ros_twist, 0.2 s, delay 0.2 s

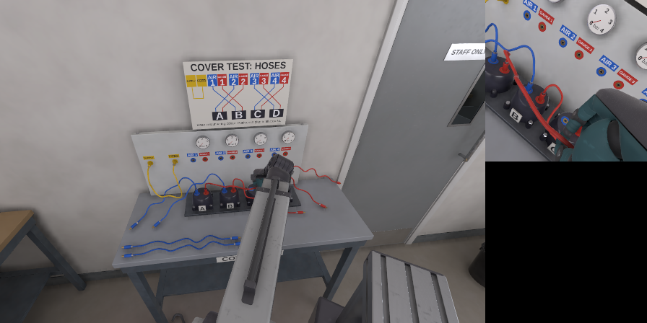R 234 -556 1062, 11 9 -99, 65 -76 0, 0, tips 16 44 120, 20 53 118, 6 37 87, -9 32 78, -19 32 71. Base. Head -64 35. Camera -10 90 1696, 35 -74 -58, -90 -43 0

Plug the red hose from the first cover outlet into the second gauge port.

twist: {linear: {x: 0.009, y: -0.011, z: -0.112}, angular: {x: -0.01, y: 0.03, z: -0.10}}
gripper: {position: 0.000}
thumb: {thumb_x: 0.000, thumb_y: 0.000, thumb_z: 0.000}
index: {index_x: 0.000, index_y: 0.000, index_z: 0.000}
middle: {middle_x: 0.000, middle_y: 0.000, middle_z: 0.000}
ring: {ring_x: 0.000, ring_y: 0.000, ring_z: 0.000}
little: {little_x: 0.000, little_y: 0.000, little_z: 0.000}
cmd_vel: {linear: {x: 0.000, y: 0.000}, angular: {z: 0.00}}
head: {pan: 0.00, tilt: 0.00}
